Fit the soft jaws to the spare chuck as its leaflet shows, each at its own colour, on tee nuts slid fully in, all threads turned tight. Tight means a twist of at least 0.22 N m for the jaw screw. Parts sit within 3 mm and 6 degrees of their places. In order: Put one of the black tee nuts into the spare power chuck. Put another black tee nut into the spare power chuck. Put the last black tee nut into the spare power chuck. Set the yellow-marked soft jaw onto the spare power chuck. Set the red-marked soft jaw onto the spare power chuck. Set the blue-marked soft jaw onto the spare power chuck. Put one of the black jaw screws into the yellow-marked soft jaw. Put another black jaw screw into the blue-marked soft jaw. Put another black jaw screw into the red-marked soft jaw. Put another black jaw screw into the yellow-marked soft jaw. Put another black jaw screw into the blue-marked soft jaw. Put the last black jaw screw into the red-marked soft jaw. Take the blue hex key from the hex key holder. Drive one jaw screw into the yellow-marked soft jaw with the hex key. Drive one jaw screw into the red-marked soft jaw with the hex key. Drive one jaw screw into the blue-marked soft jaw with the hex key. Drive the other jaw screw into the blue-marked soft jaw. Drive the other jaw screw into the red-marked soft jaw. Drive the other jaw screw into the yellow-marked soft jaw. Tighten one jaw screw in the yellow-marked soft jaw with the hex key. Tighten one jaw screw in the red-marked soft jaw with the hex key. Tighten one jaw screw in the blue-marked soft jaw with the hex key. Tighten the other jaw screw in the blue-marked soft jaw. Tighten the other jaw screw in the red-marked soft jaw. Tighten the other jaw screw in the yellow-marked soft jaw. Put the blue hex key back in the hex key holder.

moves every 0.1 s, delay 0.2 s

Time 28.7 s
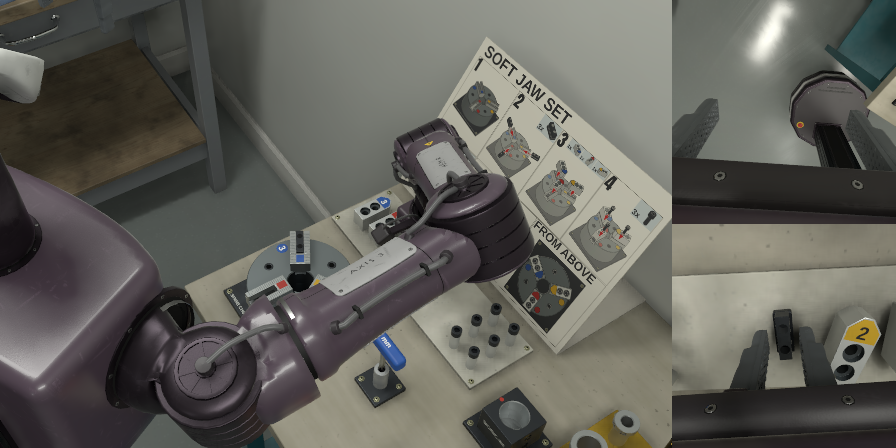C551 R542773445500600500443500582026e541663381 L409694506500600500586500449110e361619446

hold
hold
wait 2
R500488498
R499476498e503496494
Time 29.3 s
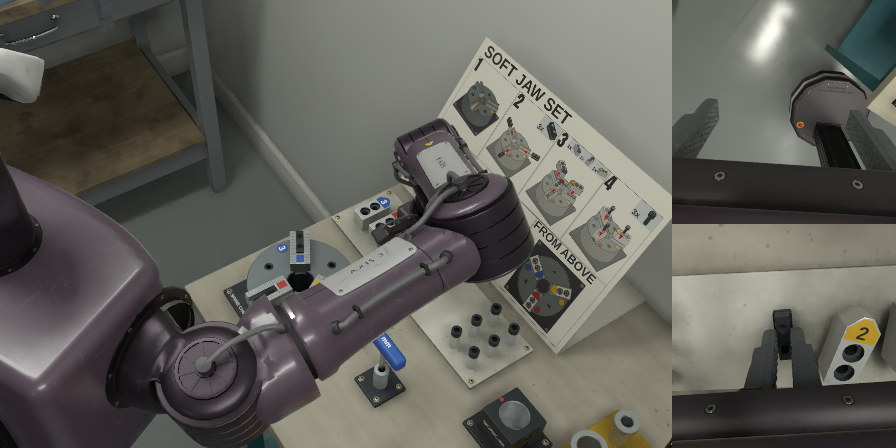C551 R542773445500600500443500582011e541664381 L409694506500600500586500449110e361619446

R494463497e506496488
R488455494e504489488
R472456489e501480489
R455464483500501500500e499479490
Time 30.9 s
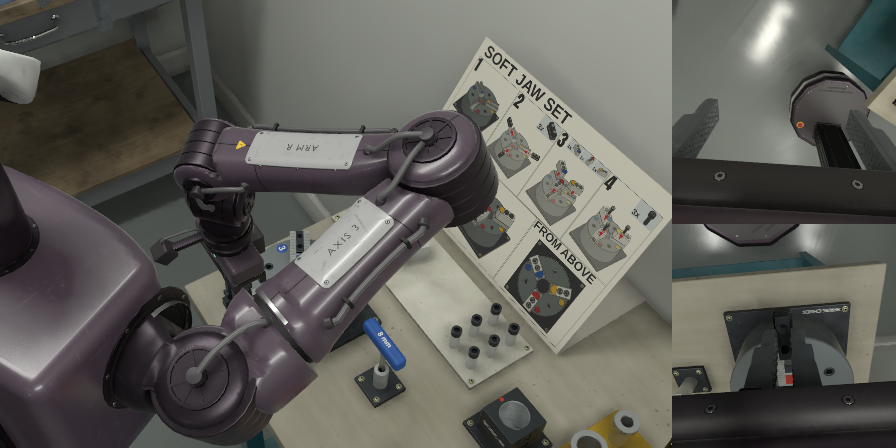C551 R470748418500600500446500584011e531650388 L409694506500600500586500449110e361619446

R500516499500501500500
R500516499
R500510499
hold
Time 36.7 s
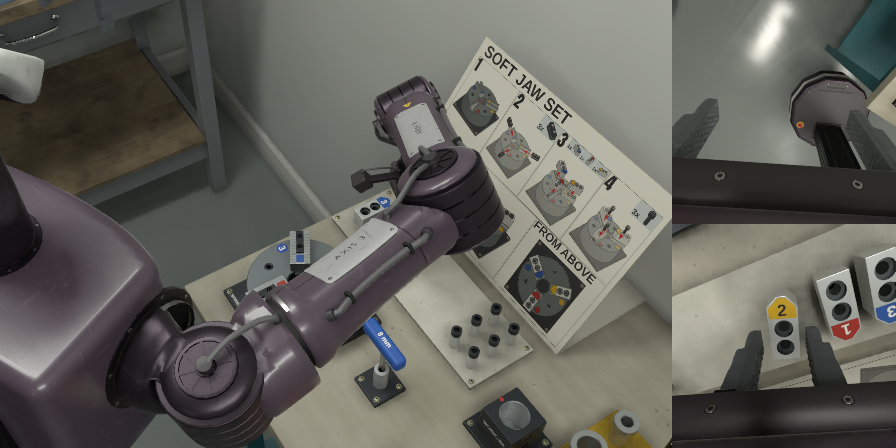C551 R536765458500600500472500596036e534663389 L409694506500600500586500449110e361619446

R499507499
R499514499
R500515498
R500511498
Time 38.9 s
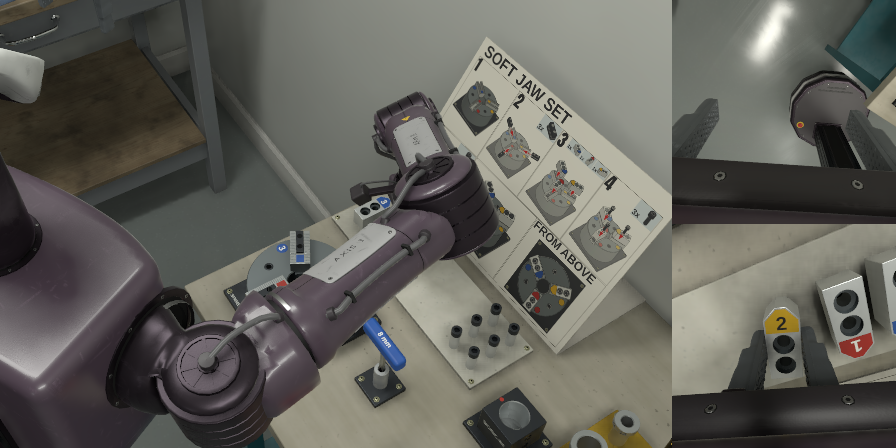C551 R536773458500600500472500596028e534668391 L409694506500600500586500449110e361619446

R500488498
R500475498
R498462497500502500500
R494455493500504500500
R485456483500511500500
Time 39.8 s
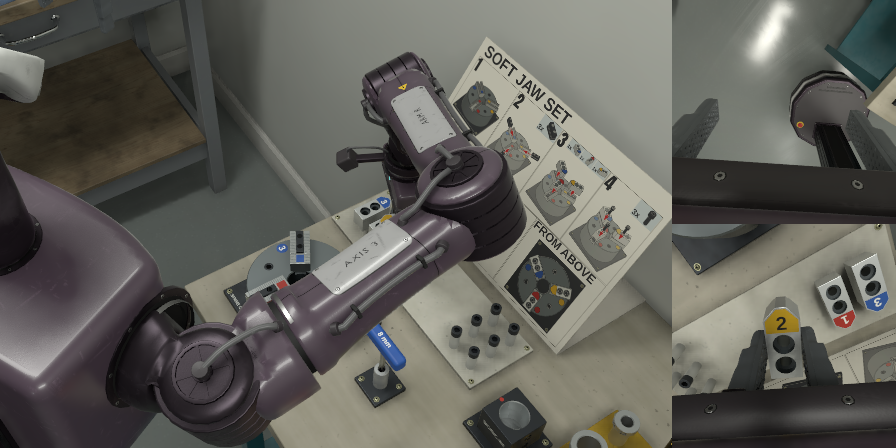C551 R529749451501600501489499599028e539656380 L409694506500600500586500449110e361619446

R457501456499530501500e505498487
R467501467499522501500e502497493
R480501480500514500500e499493498
R490501490500507500500e498495501
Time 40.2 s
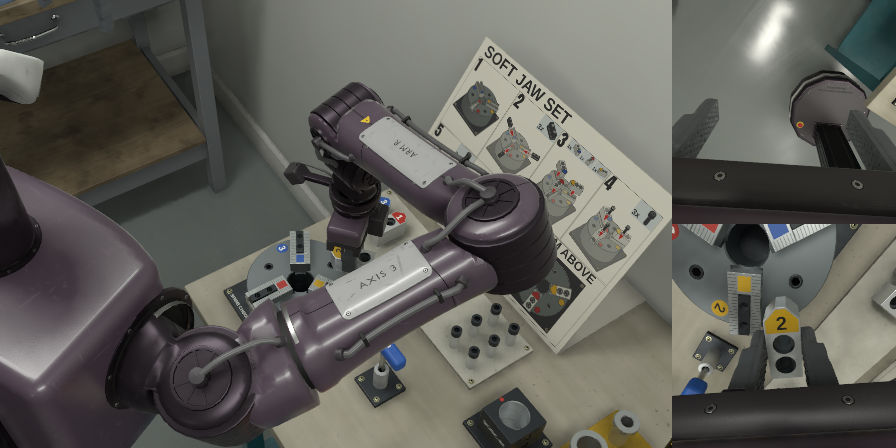C551 R510748431500600500535499594028e544654370 L409694506500600500586500449110e361619446

R497500496e499499501
Re499500502
hold
R500500498
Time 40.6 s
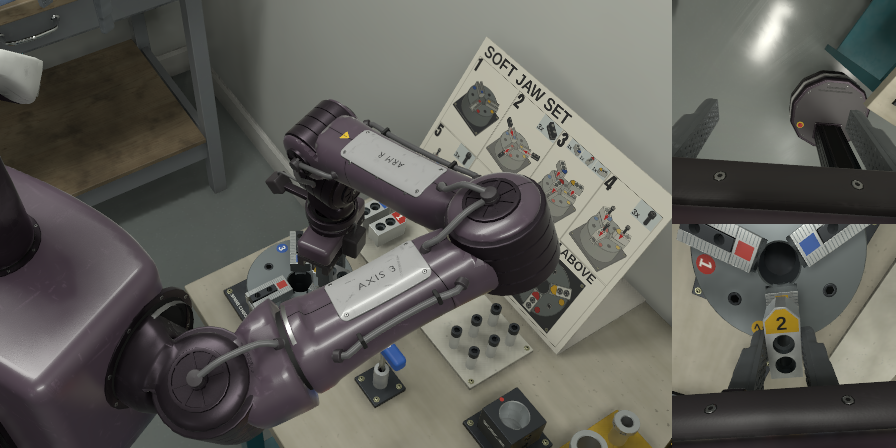C551 R505748426501600500547499588028e543652369 L409694506500600500586500449110e361620446

R500503498
R500506499
R500507499
R500506499
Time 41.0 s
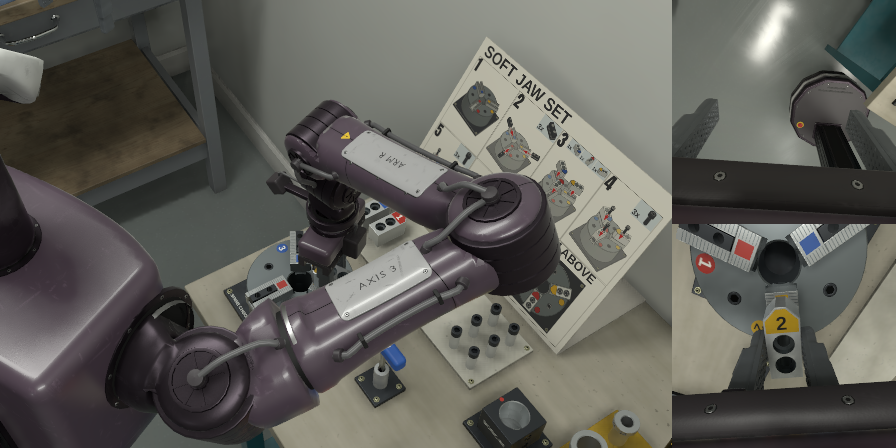C551 R505749426500600500547500588028e543652369 L409694506500600500586500449110e361619446

R500503499
R500501498
hold
R500500498
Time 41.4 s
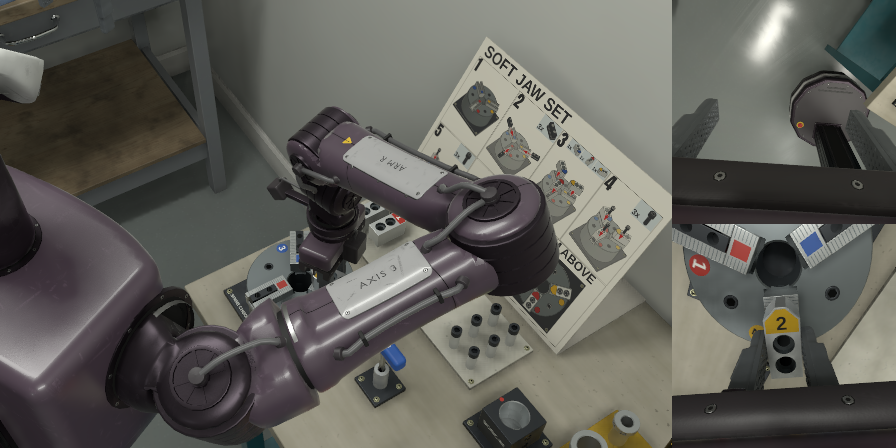C551 R505751426500600500547500588028e544653370 L409694506500600500586500449110e361619446

hold
hold
R500500499500500500510
hold
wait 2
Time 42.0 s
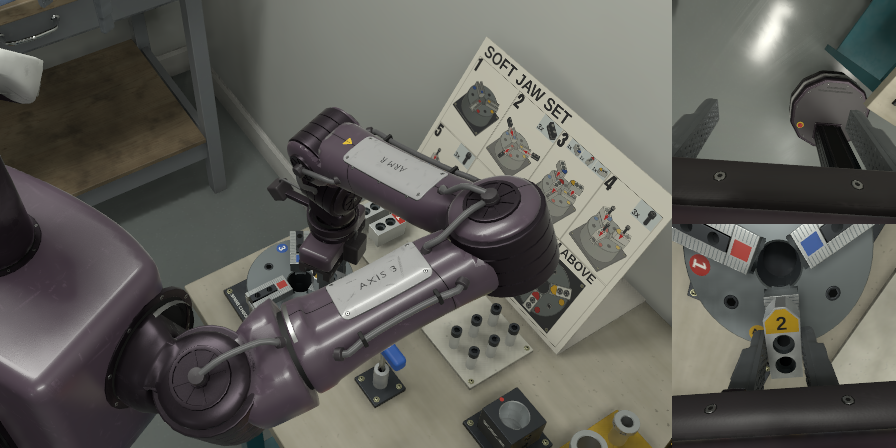C551 R505751426500600500547500588028e544653370 L409694506500600500586500449110e361619446

hold
hold
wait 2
R500490499500500500494
R500481499
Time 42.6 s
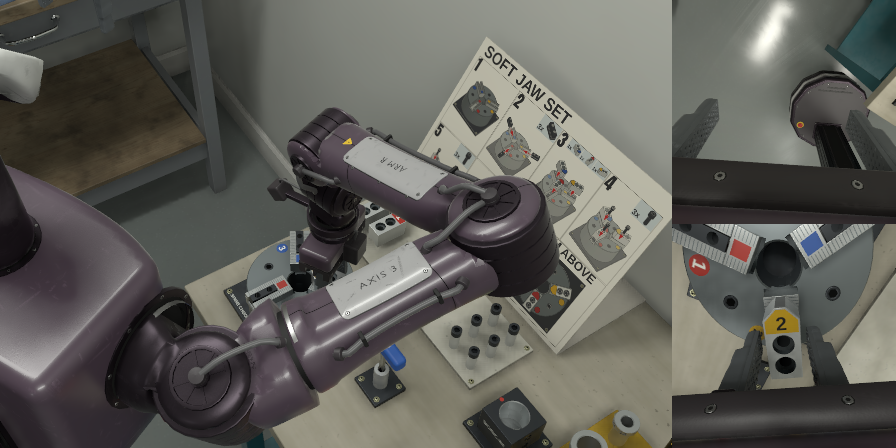C551 R505752426500600500547500588038e544653370 L409694506500600500586500449110e361619446

R499483499
R500490499
R505495506500495500500
R510498516500488500500
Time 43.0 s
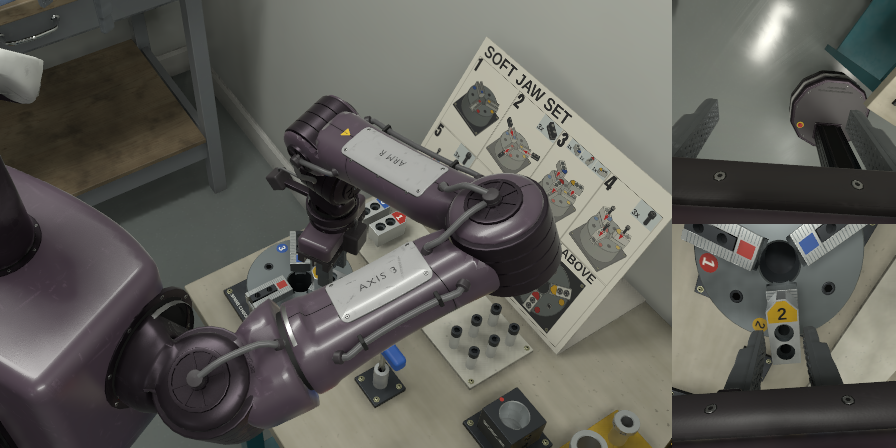C551 R505746426500600500547500588032e544651369 L409694506500600500586500449110e361619446

R517500531500478500500e489495519
R524501544500469500500e483494528
R529509552500463500500e479500536
R530520554500461500500e476509542
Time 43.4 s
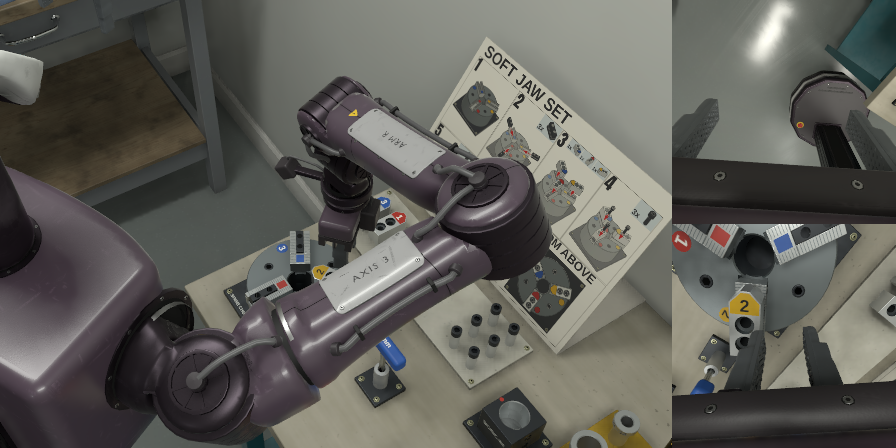C551 R511745437500600500523500597032e541650372 L409694506500600500586500449110e361619446

R530532553501462500500e475525545
R528541548501465500500e473536544
R520535534501474500500e477537534
R512523521501484499500e484529521
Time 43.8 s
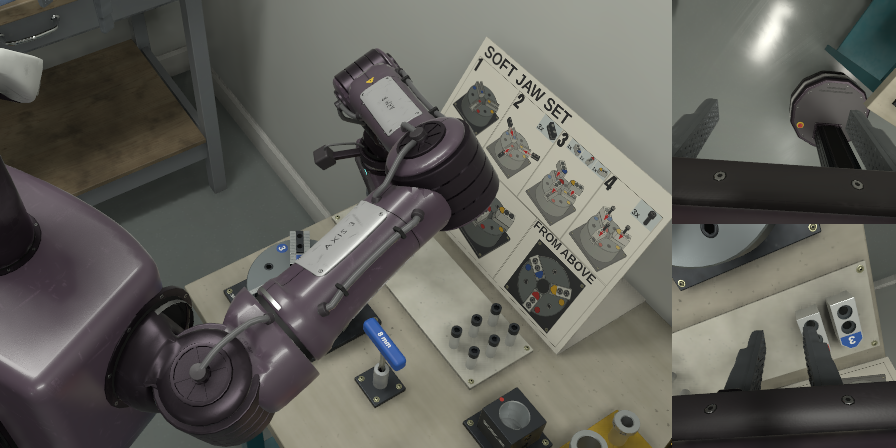C551 R524756461499600499466501594032e531654390 L409694506500600500586500449110e361619446

R506511508501492499500e491518511
R501503500
hold
hold
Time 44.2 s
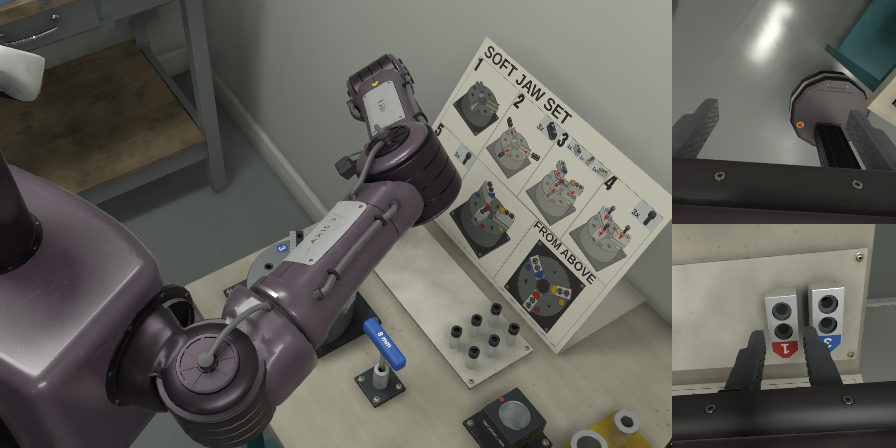C551 R529765470500600499446501584032e524665400 L409694506500600500586500449110e361619446

hold
hold
R500500498
R500501498
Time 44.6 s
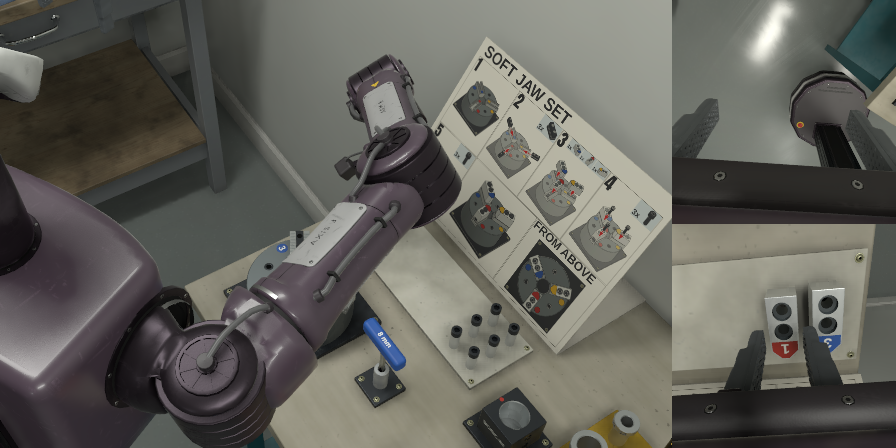C551 R529765470500600500446500584032e524666400 L409694506500600500586500449110e361619446

hold
hold
hold
R500506498
R501513498e498517504
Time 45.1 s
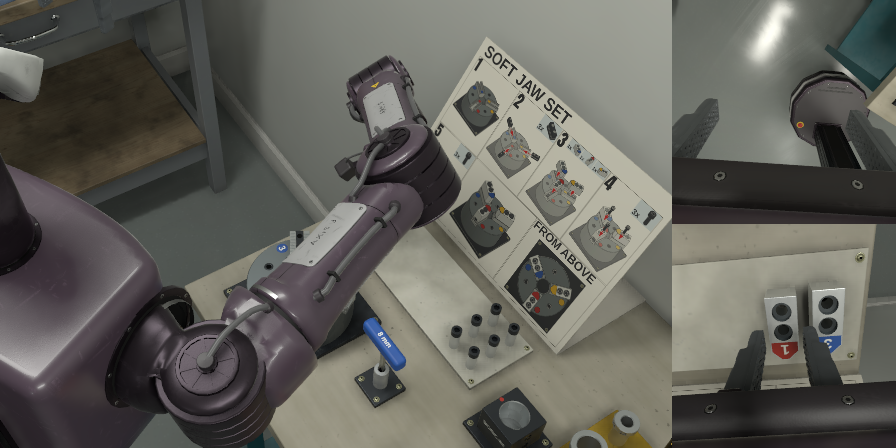C551 R529765470500600500447500584032e524666400 L409694506500600500586500449110e361619446

R501514497
R501512497
R500508498
R499503498
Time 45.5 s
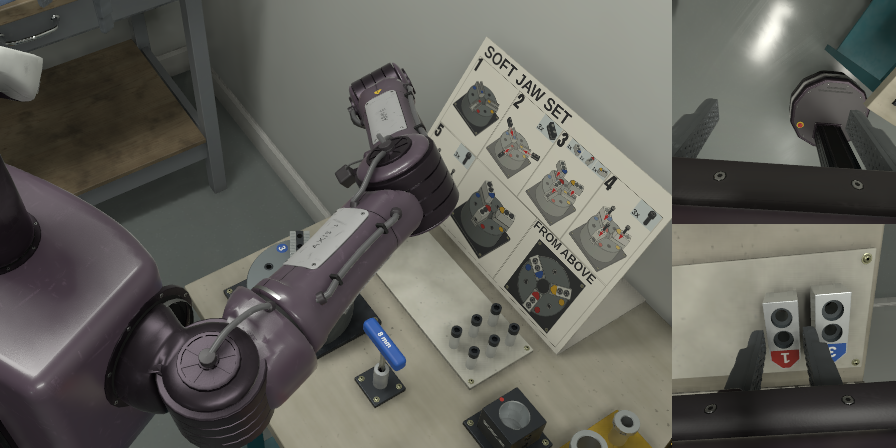C551 R529770470500600500446500584032e524670400 L409694506500600500586500449110e361619446

R499500498
hold
R500500499501501500468
hold
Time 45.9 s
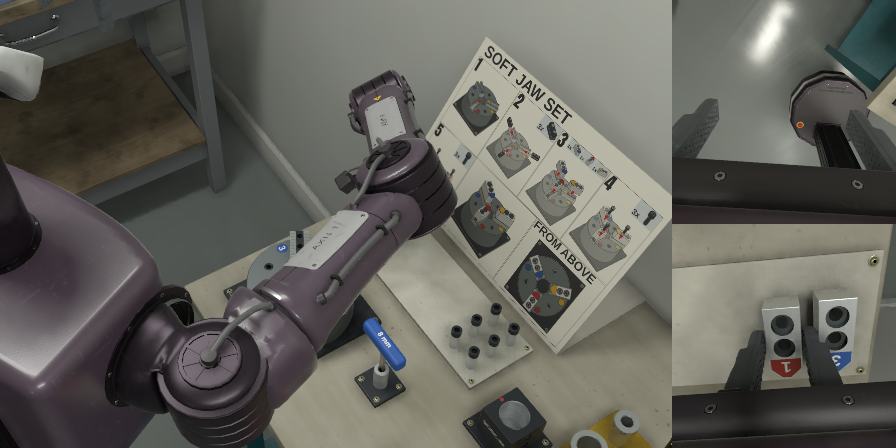C551 R529772469500600500446500584032e524672400 L409694506500600500586500449110e361619446

R501499498500500500500
hold
hold
hold
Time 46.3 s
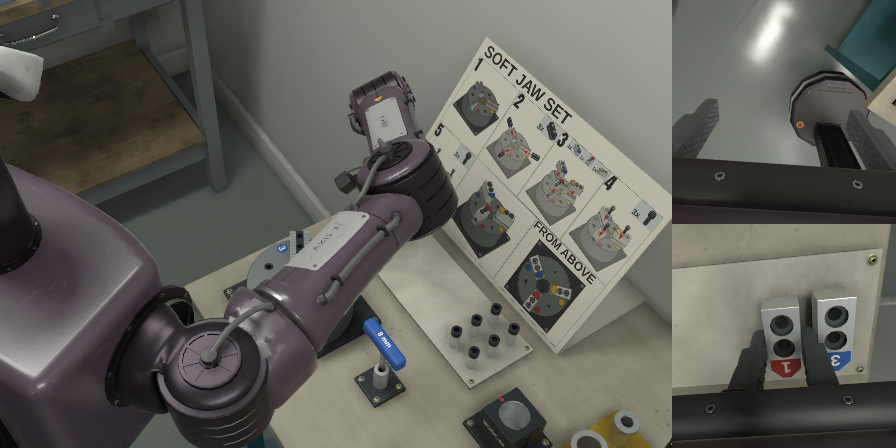C551 R529773470500600500447500585028e524672400 L409694506500600500586500449110e361619446

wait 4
R499498498
hold
R500498498
hold
hold
R500490498
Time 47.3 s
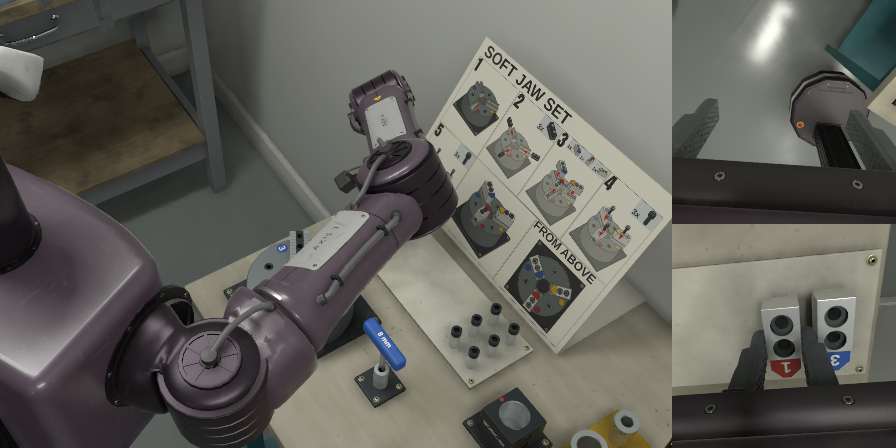C551 R529772470500600500447500585028e524672400 L409694506500600500586500449110e361619446

R500479497
R500468497
R498461495
R490457489
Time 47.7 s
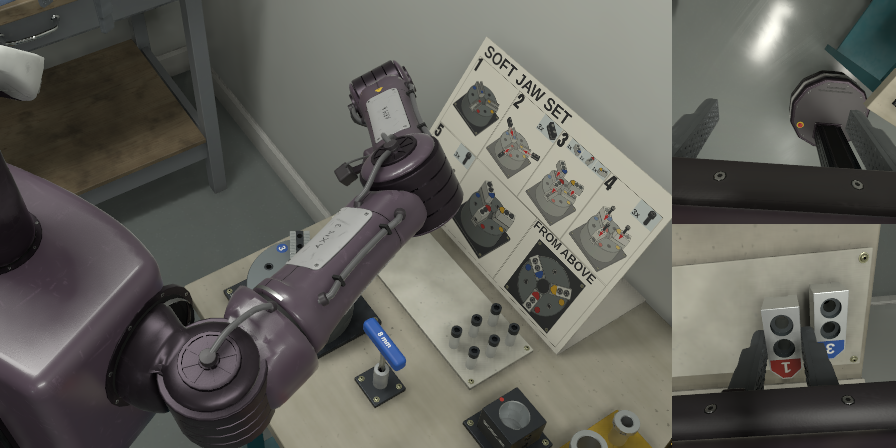C551 R529766469500600500447500585028e525669399 L409694506500600500586500449110e361619446

R480457480
R469460469
R460465461e510471476
R456478456e507476479
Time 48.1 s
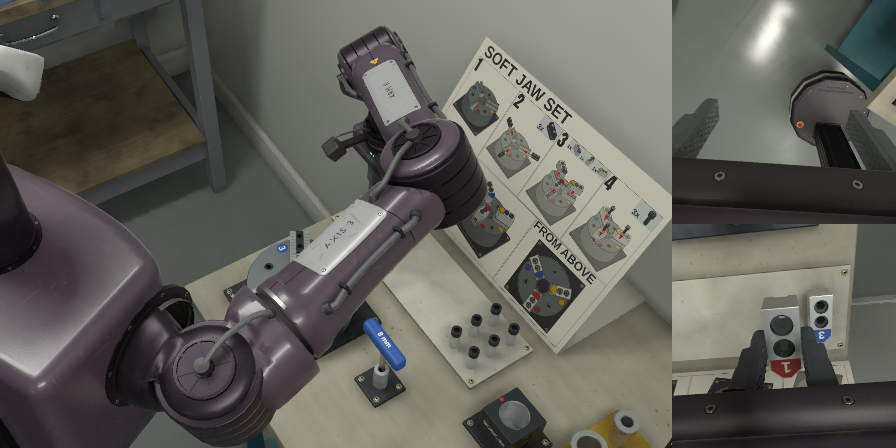C551 R523748464501600501447500585028e530658393 L409694506500600500586500449110e361619446

R454491455e508490484
R453498456e504489488
R454500457e499487493
R456500458e499493496
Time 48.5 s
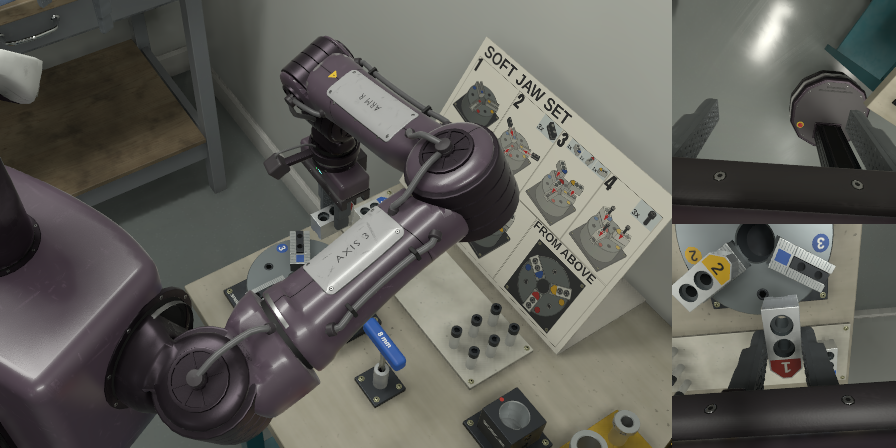C551 R503740445501600501447500585028e535648382 L409694506500600500586500449110e361619446

R459501461e499498500
R469507470
R481512482
R491517491
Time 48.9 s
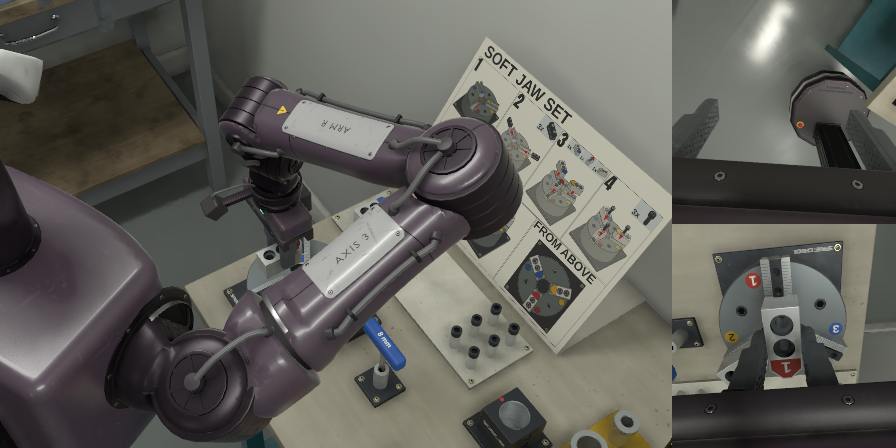C551 R485740428501600501447500585028e535644380 L409694506500600500586500449110e361619446

R498517496
R500511498
hold
hold
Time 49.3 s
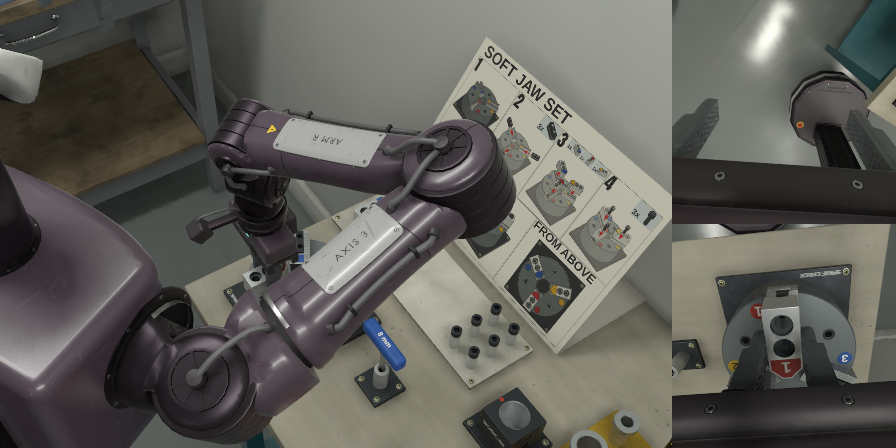C551 R481747425500600500447500585028e534648383 L409694506500600500586500449110e362619446

hold
R500503499
R500507499
R500508499
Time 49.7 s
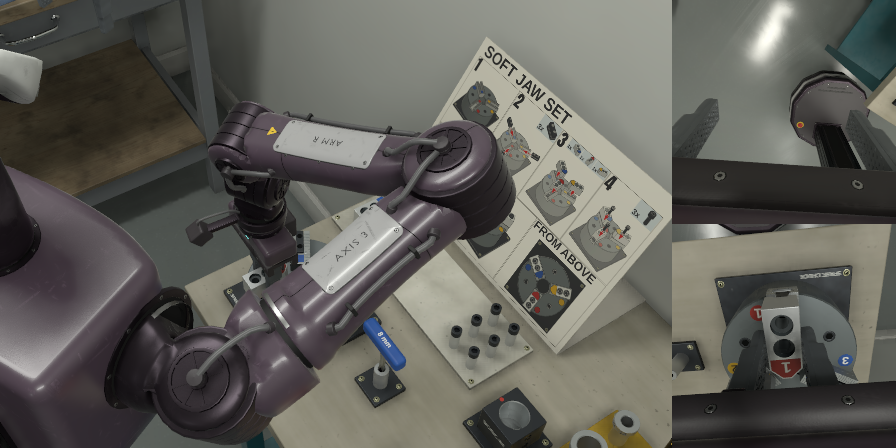C551 R481748425500600500447500585028e534648383 L409694506500600500586500449110e361619446

R501506499
R501504498
R500502498
hold
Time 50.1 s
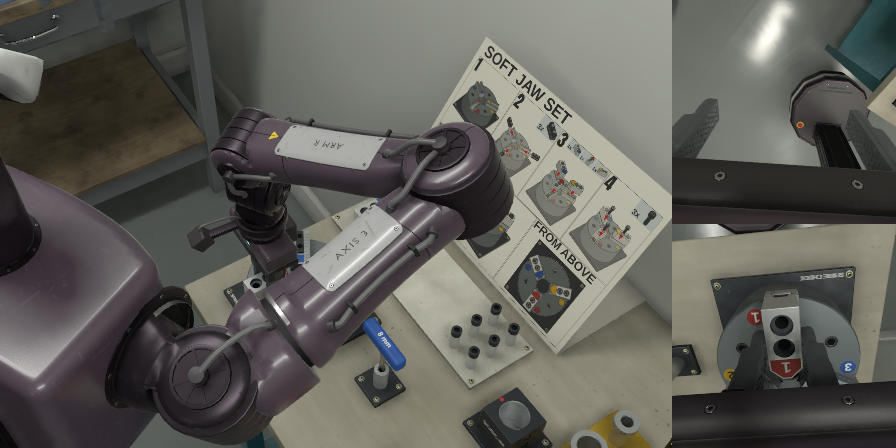C551 R481751425500600500447500585028e534650384 L409694506500600500586500449110e361619446

hold
hold
hold
R500500499500500500510
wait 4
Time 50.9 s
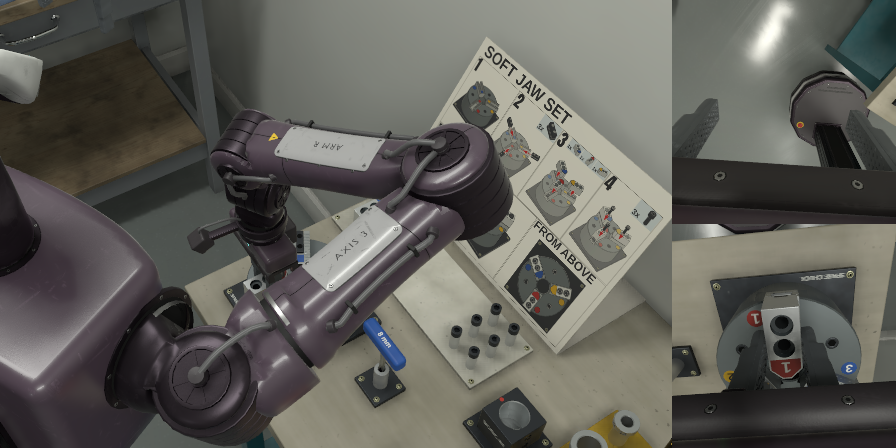C551 R481752425500600500447500585028e534651385 L409694506500600500586500449110e361619446

hold
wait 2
R500492498
R500485498
R501480499
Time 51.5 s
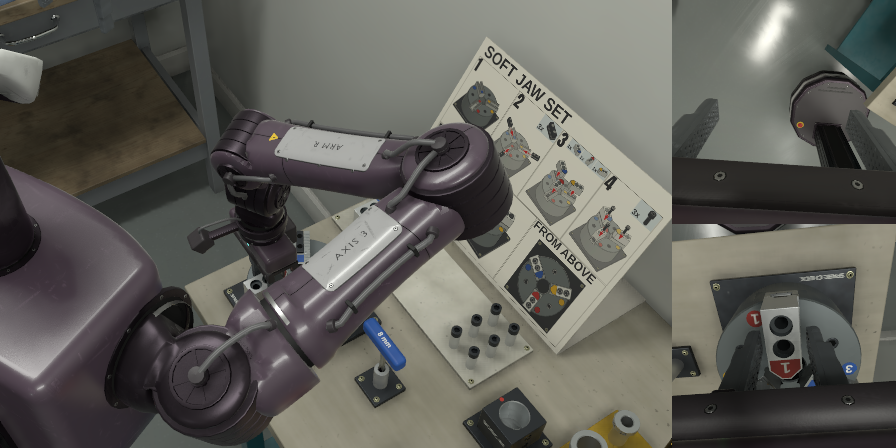C551 R481752425500600500447500585038e534651385 L409694506500600500586500449110e361619446

R503478501
R509485509e500491495
R517494520e498495500
R527499533e497500505
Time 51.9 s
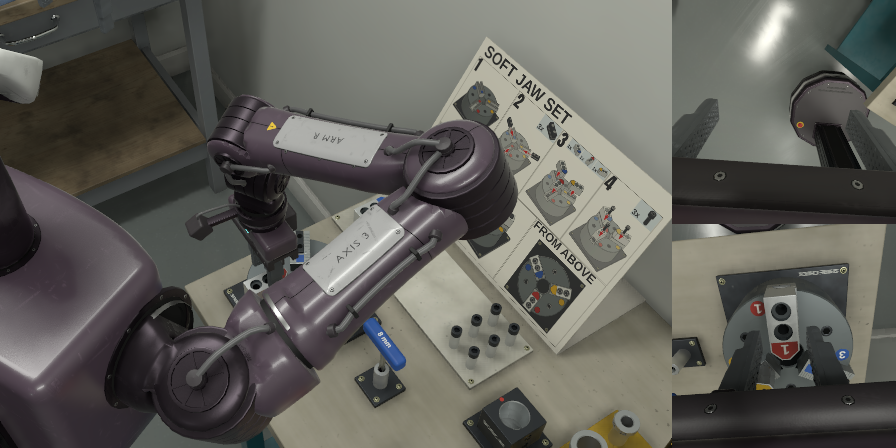C551 R482744426500600500447500585038e535647382 L409694506500600500586500449110e361619446

R535502544e495504510
R539510548e491508516
R540518549e488513522
R540525549e485520527
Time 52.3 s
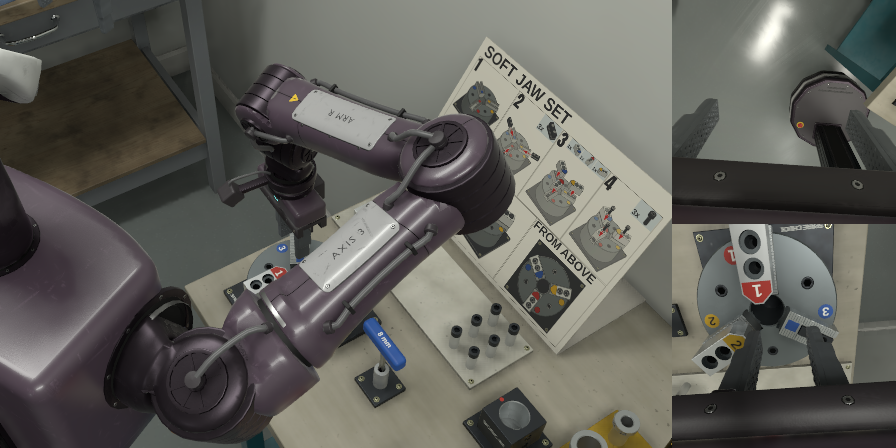C551 R493743440500600500447500585038e533646384 L409694506500600500586500449110e361619447

R540531548e480526532
R538533546e474530534
R535531543e468532534
R526524532e473532526
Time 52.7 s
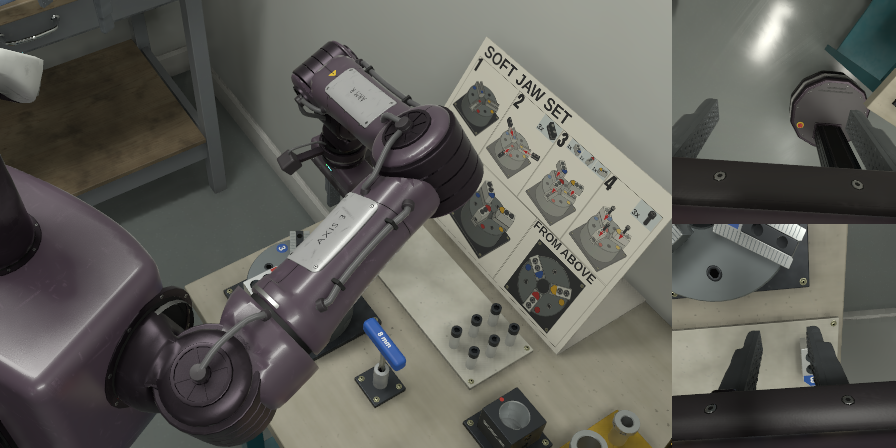C551 R511753462500600499447501585038e526654395 L409694506500600500586500449110e361619446

R515515519e481527517
R506507507e489517510
hold
hold
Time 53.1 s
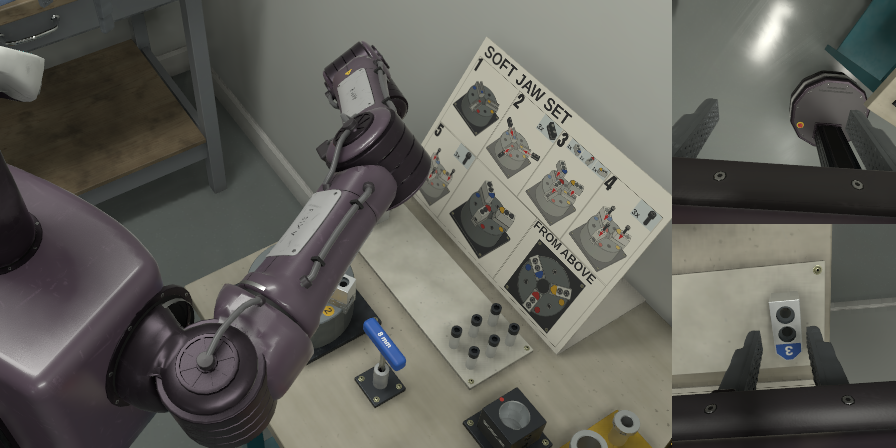C551 R523764477500600499447500585038e516667406 L409694507500600500586500449110e361620446

hold
hold
hold
R501500498
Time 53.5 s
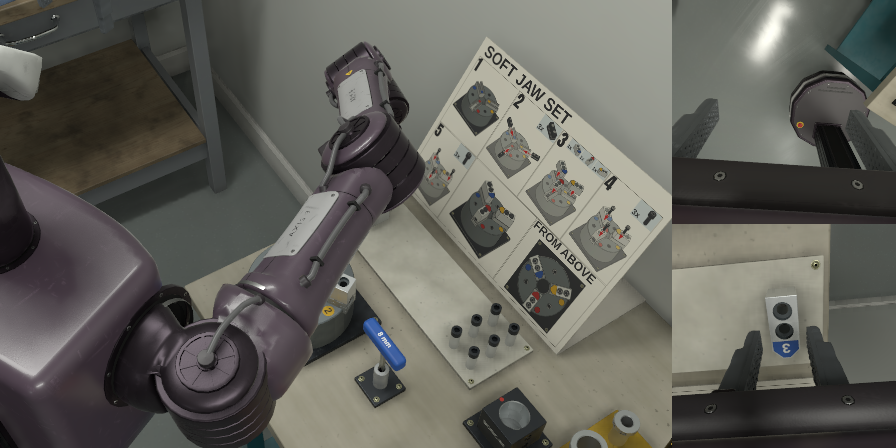C551 R523765478500600500447500585038e515668406 L409694506500600500586500449110e361619446

hold
R500500497
hold
hold
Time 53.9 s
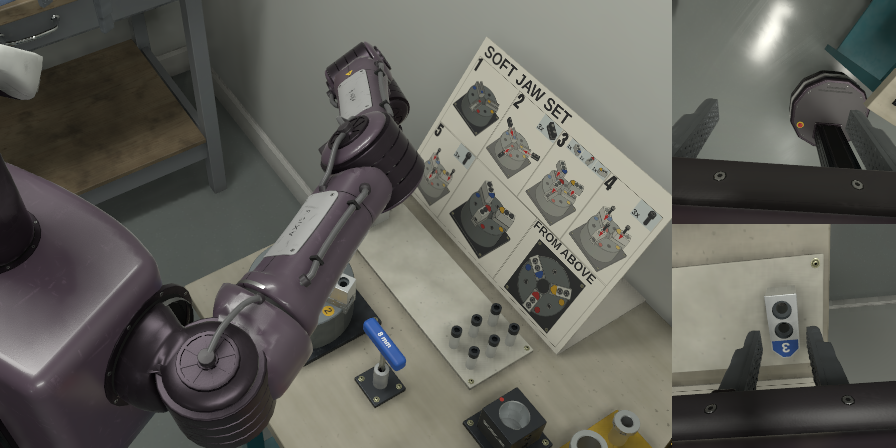C551 R523765478500600500447500585038e515668406 L409694506500600500586500449110e361619446

R500499498
R500503498
R500510498
R500514498500499500500e494519505
R499513498e494520504
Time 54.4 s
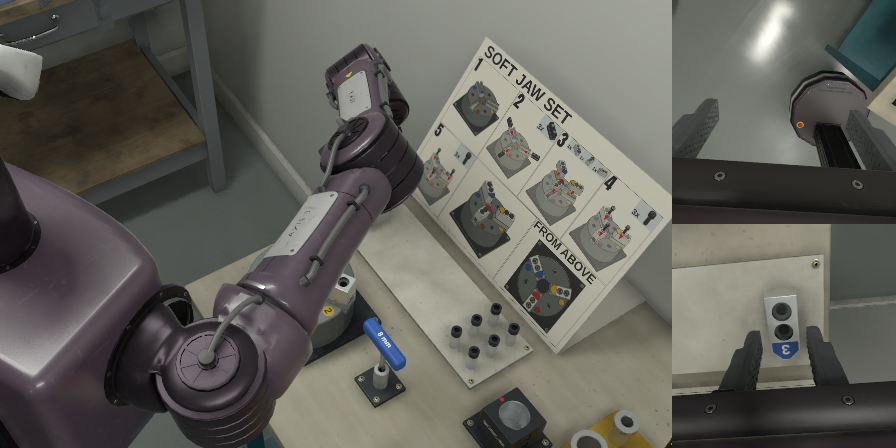C551 R523766478500600500447500585038e515668407 L409694506500600500586500449110e361619446

R500510497e495515504
R500505497e495510502
R500502497
hold
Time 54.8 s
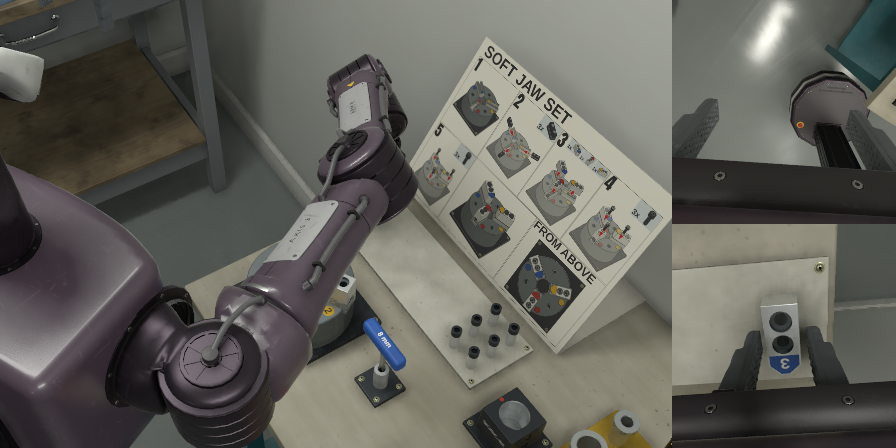C551 R523772478500600500446500584038e514674407 L409694506500600500586500449110e361619446

hold
R500500498500500500462
hold
hold
hold
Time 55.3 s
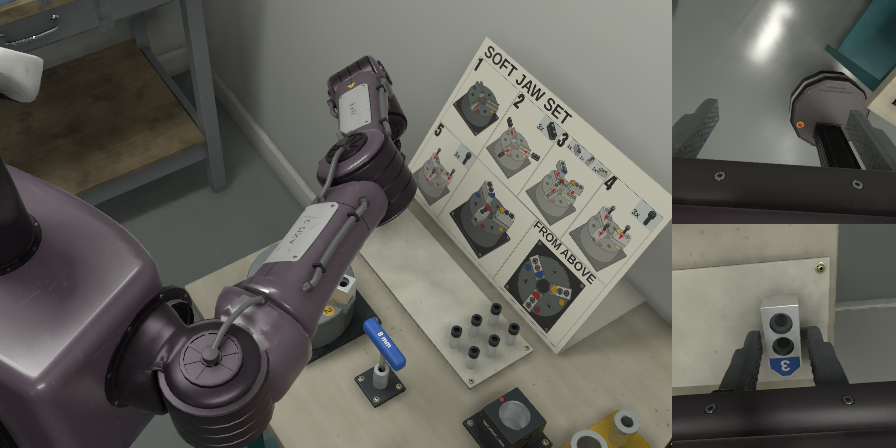C551 R523772478500600500446500584038e514675408 L409694506500600500586500449110e361619446

hold
hold
hold
hold
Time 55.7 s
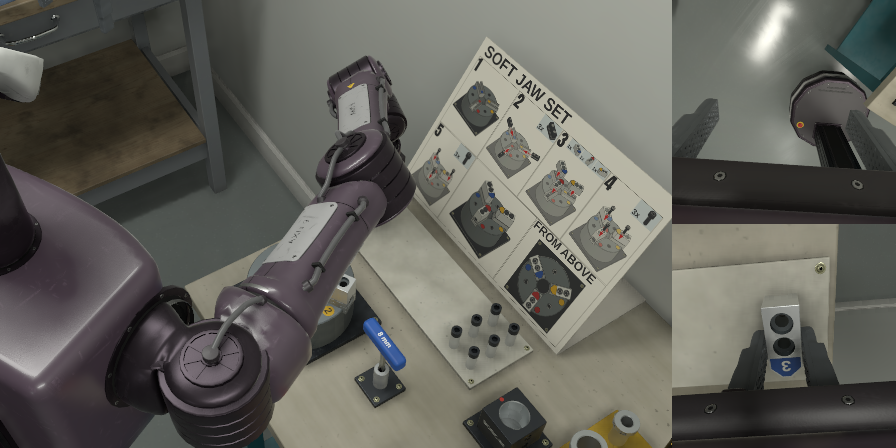C551 R523773478500600500446500584028e514676408 L409694506500600500586500449110e361619446

hold
R500498497
R500498496
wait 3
R499490497500501500500
